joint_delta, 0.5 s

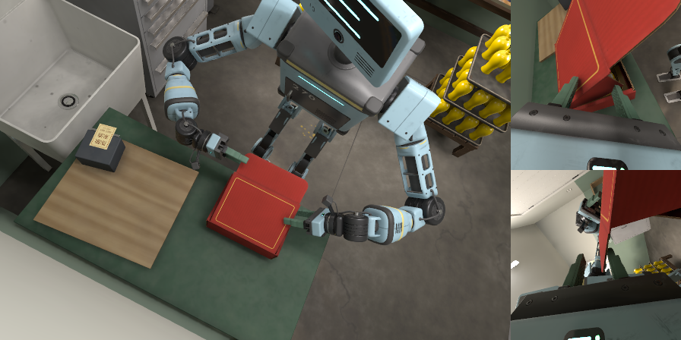R joints 71 49 -58 105 -29 51 17, 441 -75 230, -14 99 0, -22 -3 -97, 40. L joints 62 53 -40 115 -87 62 -78, 475 157 156, 18 -75 -63, -81 25 -52, 62. Torso joints 425. Base. Camera 832 46 1137, -39 -8 -92, -55 82 17

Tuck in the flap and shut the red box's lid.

R445490542504469509283474 L591524519563494568659499 T502 B500500500
